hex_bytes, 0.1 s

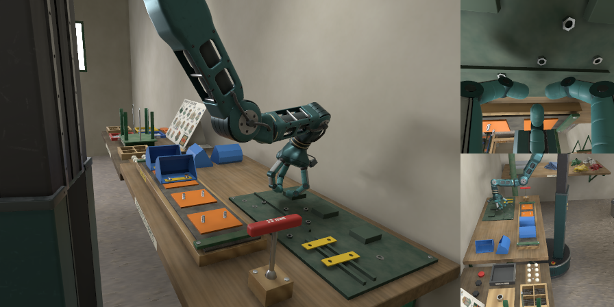R 164 331 808, -28 93 -25, 7 -24 -97, 25, tips 0 -21 136, 18 10 136, -18 10 136. Base. Camera 1242, 1 26 97, 100 -4 0

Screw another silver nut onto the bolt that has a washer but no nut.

8307FA8428317A6845D50800800800800800800800800800800800800
